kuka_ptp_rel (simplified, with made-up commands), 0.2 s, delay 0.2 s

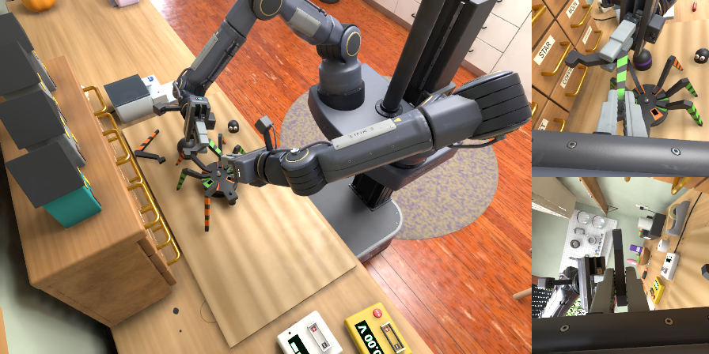R joints -11 53 -25 81 -79 -86 -63, 622 -15 222, 25 96 10, 34 0 -94, 12. L joints 12 33 23 87 -148 -43 -111, 592 55 223, 30 -80 -51, -93 -14 -33, 6. Torso joints 513. Base. Camera 769 497 821, -31 -49 -82, -85 53 0

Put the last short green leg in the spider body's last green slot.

R: GRIP(0.1)
L: GRIP(36.3)
